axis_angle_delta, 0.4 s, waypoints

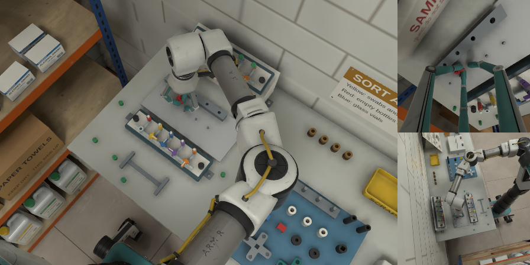R 593 61 23, 3 8 -100, -98 -21 -5, 12, tips 0 -8 199, 15 9 200, -9 5 200. Base. Camera 191 -249 1006, 32 20 -92, 54 -84 0

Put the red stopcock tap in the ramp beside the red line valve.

position: 0.0 0.0 2.2; gripper: 0.0; thumb: 0.0 0.5 -0.2; index: 0.0 0.0 0.0; middle: 0.5 -0.8 -0.3
base: 0.0 0.0 0.0
